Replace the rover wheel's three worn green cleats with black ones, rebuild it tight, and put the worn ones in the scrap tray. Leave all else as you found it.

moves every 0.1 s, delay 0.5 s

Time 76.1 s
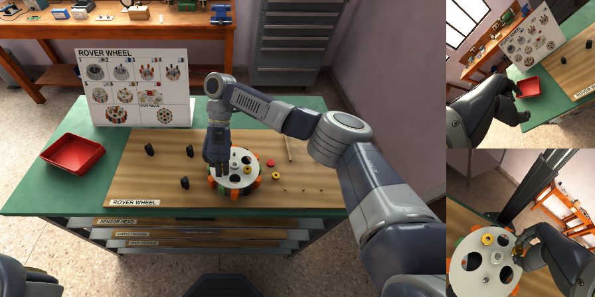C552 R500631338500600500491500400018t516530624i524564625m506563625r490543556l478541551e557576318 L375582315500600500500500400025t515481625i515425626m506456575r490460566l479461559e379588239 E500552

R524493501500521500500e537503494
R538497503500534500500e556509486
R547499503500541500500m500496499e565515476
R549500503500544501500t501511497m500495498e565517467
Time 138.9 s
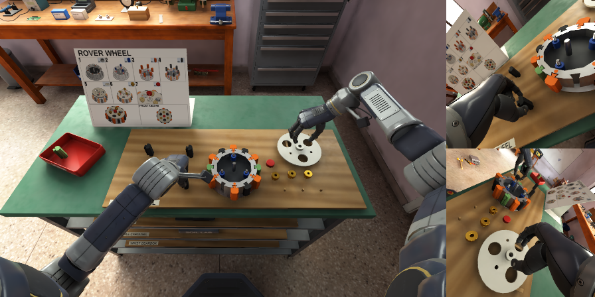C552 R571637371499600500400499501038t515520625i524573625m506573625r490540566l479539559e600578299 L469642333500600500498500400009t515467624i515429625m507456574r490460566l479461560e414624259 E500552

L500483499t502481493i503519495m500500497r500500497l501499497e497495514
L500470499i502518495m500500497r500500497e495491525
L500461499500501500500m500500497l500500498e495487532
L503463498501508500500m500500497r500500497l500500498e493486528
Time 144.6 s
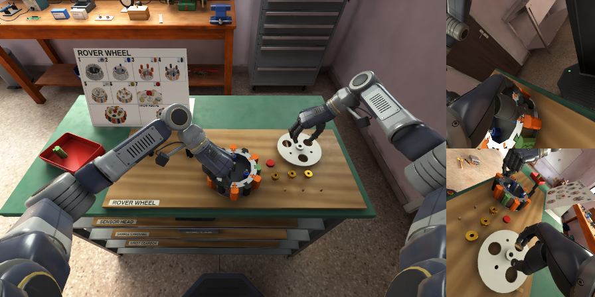C552 R571637371499600500400499501038t515520625i524573625m506573625r490540566l479539559e600578298 L497637327510599496415510552005t516464624i516432625m507455563r490457556l478458551e414601297 E500552

L499504499
L499502499
hold
hold
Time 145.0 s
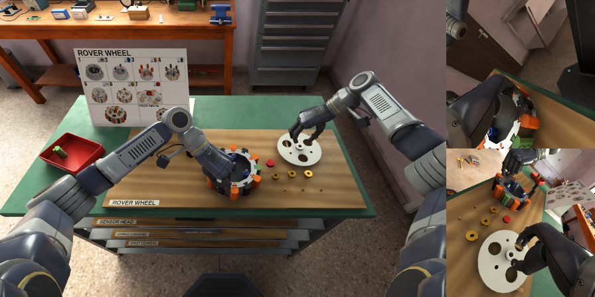C552 R571637371499600500400499501038t515520625i524573625m506573625r490540566l479539559e600578299 L497639327510599496415511552006t516465624i515432625m507455563r490457556l478458551e415602296 E500552

Lt501487496i502513497
L499499499t500496499i500504499
Lt500501500i500499500
Lt500502500i500498500
L500499499t500503500i500498500
hold
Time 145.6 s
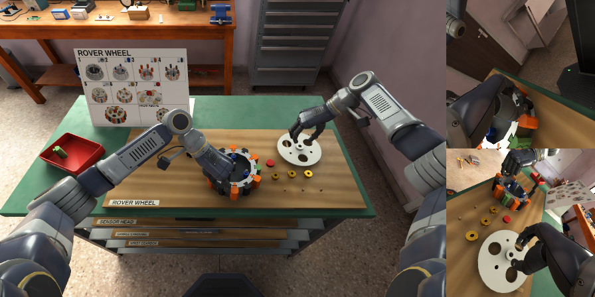C552 R571637371499600500400499501038t515520625i524573625m506573625r490540566l479539559e600578299 L497641327510599496415510552006t516465624i515432625m507455563r490457556l478458551e415603296 E500552

hold
Lt500502500
L499496499
L499489499t500503500
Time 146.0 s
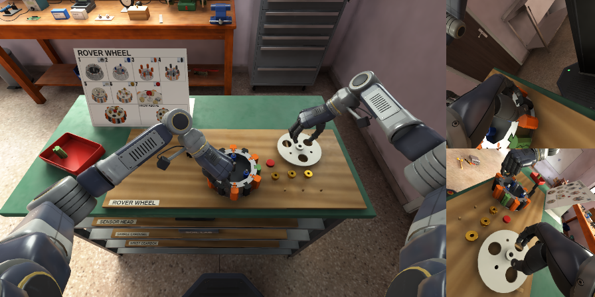C552 R571637371499600500400499501038t515520625i524573625m506573625r490540566l479539559e600578299 L497641327510599496415510552008t515466624i515429625m507455563r490457556l478458551e415603296 E500552

L499479500500499500500t500503500i501501500m500500501r500500501
L500469500500498500500t499506500i500502500m500501505r500501502l500501501
L506470502500488500500i500503500m500500506r500502506l501502505e496490505
L515484505500472501500m500500506r500501504l500502504e494498497
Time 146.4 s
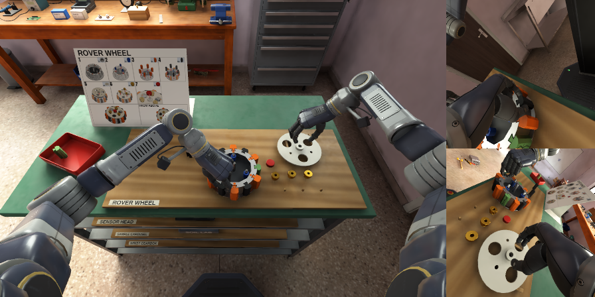C552 R571637371499600500400499501038t515520625i524573625m506573625r490540566l479539559e600578299 L497641327510599496415510552010t516467624i515428625m507455563r490457556l478458551e415603296 E500552

L520495508500460502500m500500506r500501506l501502506
L522499510500456502500m500500502r500501505
L523501511500455502500m500500502l501500504
L524501511500455502500m499500502r500500502l500500502
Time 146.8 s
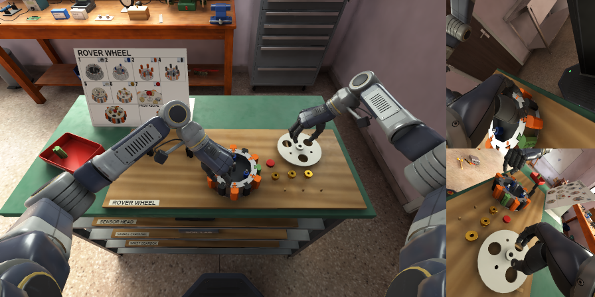C552 R571637371499600500400499501038t515520625i524573625m506573625r490540566l479539559e600578298 L497632327510599497414510551013t515471624i515429625m507456564r490458557l478458551e414600298 E500552

L525501511500454502500r500500501
L525501511500454502500m500500502
L524501511499454501500
L523501511499454501500m500500501e550499517
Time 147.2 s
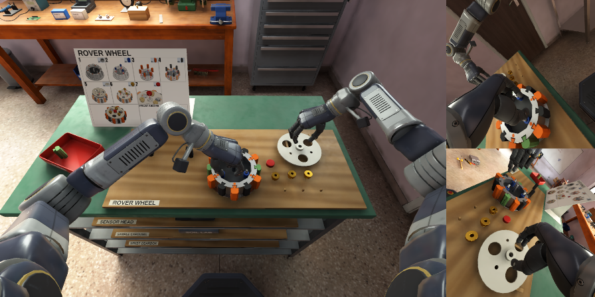C552 R571637371499600500400499501038t515520625i524573625m506573625r490540566l479539559e600578299 L505628331507600501400507500015t515474624i515431625m507456572r490460564l479461557e413602296 E500552

L522501511499456501500e553493517
L521501510499460501500e553491513
L516501507499468501500e544492508
L509500504500479501500
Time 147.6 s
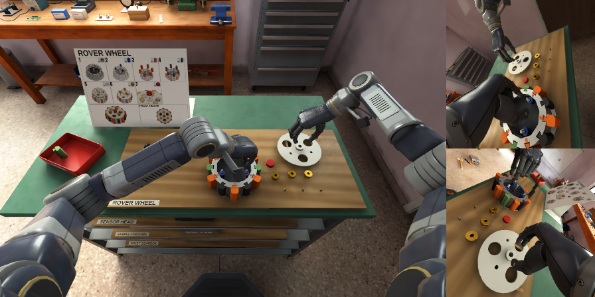C552 R571637371499600500400499501038t515520625i524573625m506573625r490540566l479539559e600578299 L516628336502600503423504436015t515474624i515431625m506456573r490460566l478461559e423604299 E500552

L504500502501489500500
L501500501501495500500
hold
hold
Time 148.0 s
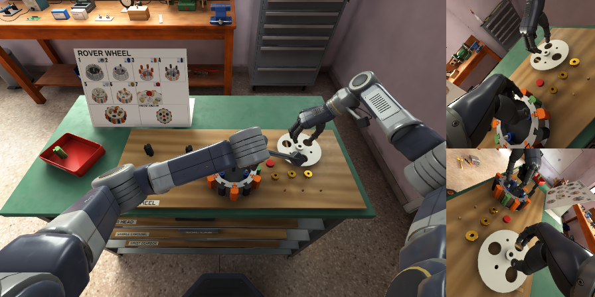C552 R571637371499600500400499501038t515520625i524573625m506573625r490540566l479539559e600578298 L526629341501600500478500403015t515474624i515431625m506457574r490460566l478461559e445603305 E500552

hold
L499507499500500500500
L499514500500499500500
L499518500500498500500
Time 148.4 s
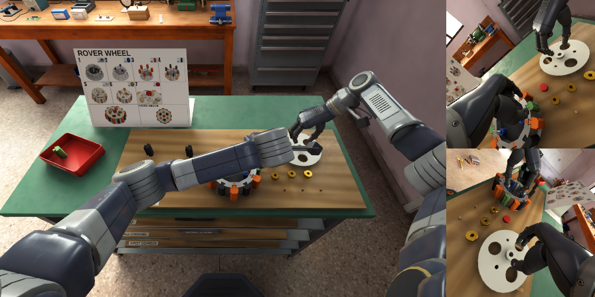C552 R571637371499600500400499501038t515520625i524573625m506573625r490540566l479539559e600578298 L529629343500600501499501400015t515474624i515431625m506457574r490460566l478461559e453601306 E500552

L499518500
L499516499
L499511499
L499506499
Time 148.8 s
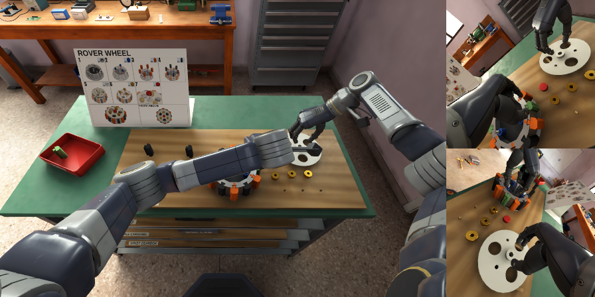C552 R571637371499600500400499501038t515520625i524573625m506573625r490540566l479539559e600578299 L529632343500600500500500400015t515474624i515431625m506457574r490460566l478461559e453601306 E500552

L499503499
hold
hold
Lt500497500i499503500
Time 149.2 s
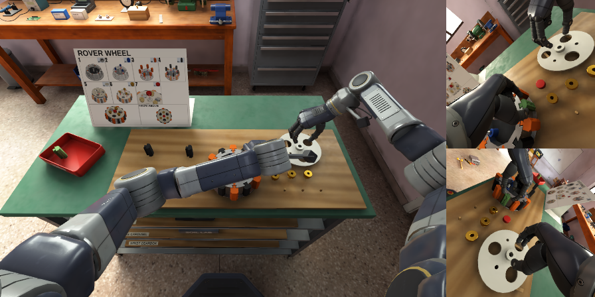C552 R571637371499600500400499501038t515520625i524573625m506573625r490540566l479539559e600578298 L529639344500600500501500400015t515475624i515431625m506457574r490460566l478461559e453604304 E500552

Lt500496500i500504500
hold
Lt500502500i500504500
Lt500502500i500504500
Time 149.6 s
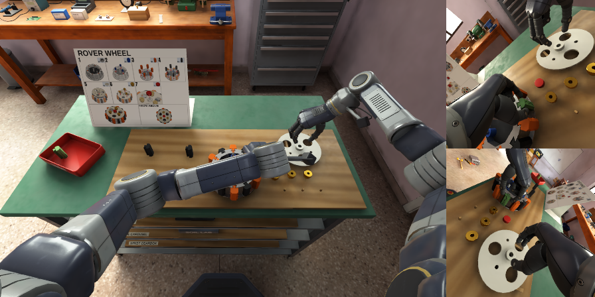C552 R571637371499600500400499501038t515520625i524573625m506573625r490540566l479539559e600578299 L529640344500600500501500400015t515475624i515432625m506457574r490460566l478461559e453605303 E500552

Lt500499500i500501500
Lt501491498i501506498m500500499r500500499l501500499
Lt501483496i502513495m500500497r500500497l501500497
Lt502480494i503518493
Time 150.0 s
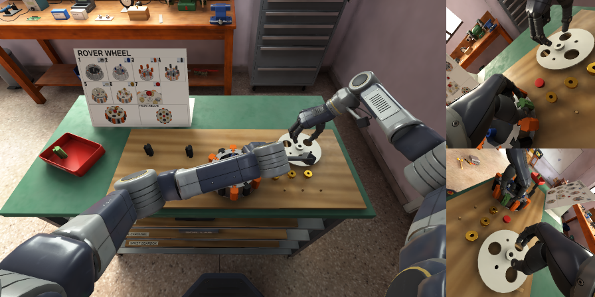C552 R571637371499600500400499501038t515520625i524573625m506573625r490540566l479539559e600578299 L529640344500600500501500400011t515472624i515435625m506457574r490460566l478461559e453605303 E500552

Lm500500497r500500497
Li503517494m500500497r500500497l501499497
Lm500500497
Lm500500497r500500497
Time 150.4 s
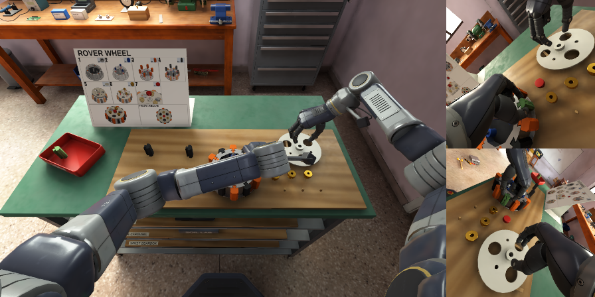C552 R571637371499600500400499501038t515520625i524573625m506573625r490540566l479539559e600578298 L529640344500600500501500400010t515472624i515437625m506456574r490460565l479461559e453605303 E500552

Lm500500497r500499497l500500498
hold
L499498499m500500497r500499498l500499498
L499492499
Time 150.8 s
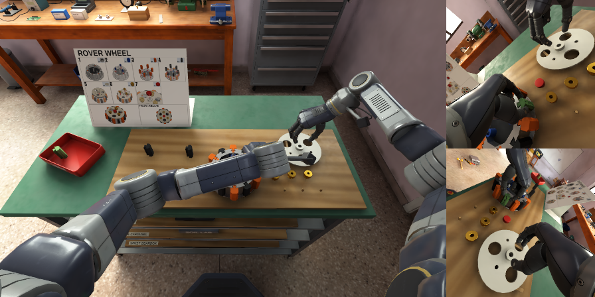C552 R571637371499600500400499501038t515520625i524573625m506573625r490540566l479539559e600578299 L529640344500600500501500400008t515471624i516438625m506456570r490460561l479461555e453605303 E500552

L499485499m500500497r500499498l500499499e501492506
L499480499e502490508
L498477500e503490507
L499475499m500499499r499499499l500499499e504490507
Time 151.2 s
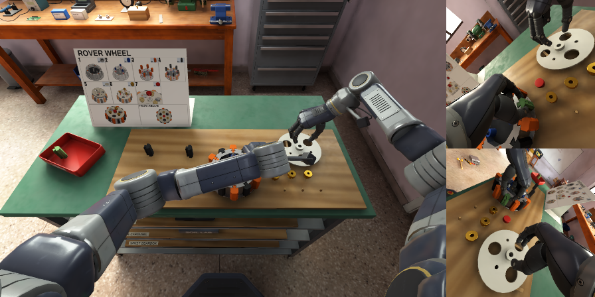C552 R571637371499600500400499501038t515520625i524573625m506573625r490540566l479539559e600578299 L529640344500600500501500400008t515471624i516438625m506456566r490459558l479460553e453605303 E500552

L500474499e505489507
L499474499e505488507
L497474499
L487478501500498500500
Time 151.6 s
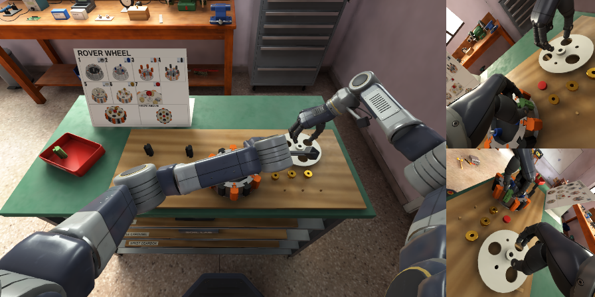C552 R571637371499600500400499501038t515520625i524573625m506573625r490540566l479539559e600578299 L529634344500600500501500400008t515471624i516438625m506456563r490459556l479459551e453603305 E500552

L474484503500497500500
L456492506500496500500
L443499508500495500500e458510494
L438501509500494500500e455511490
